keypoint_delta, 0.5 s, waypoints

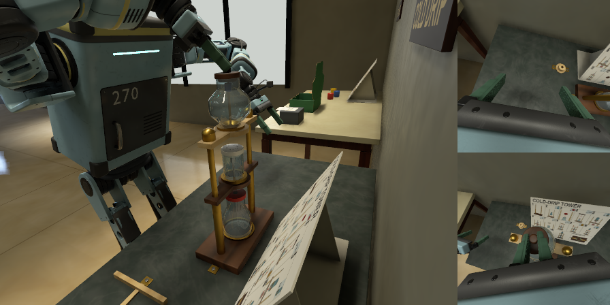R -10 39 588, 63 77 -7, -9 -2 -100, 16. L 153 294 920, 56 76 -33, -52 0 -86, 110. Base. Camera 519, -3 39 92, 100 7 0

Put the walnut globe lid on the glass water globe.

R497495500501501520497500481 L500500500 B500500500
